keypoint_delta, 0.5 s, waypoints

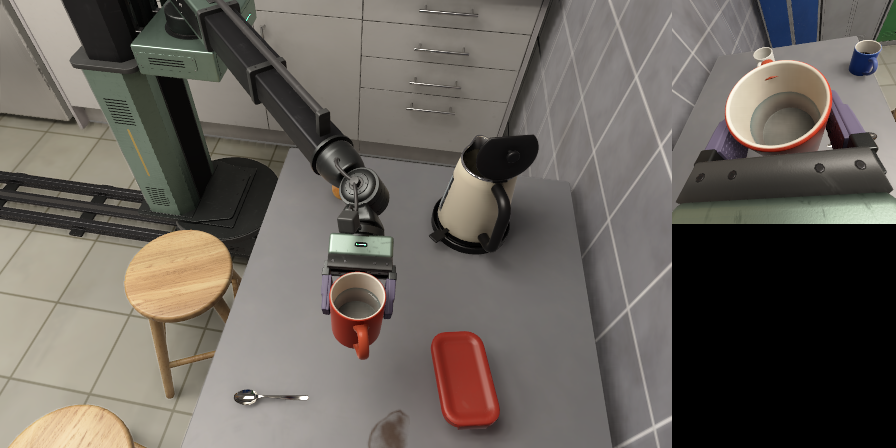R 26 614 333, -8 29 -95, -100 0 9, 79. Camera 896, -1 78 62, 100 1 0

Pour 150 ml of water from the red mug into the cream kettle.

R500475499485502501515502499
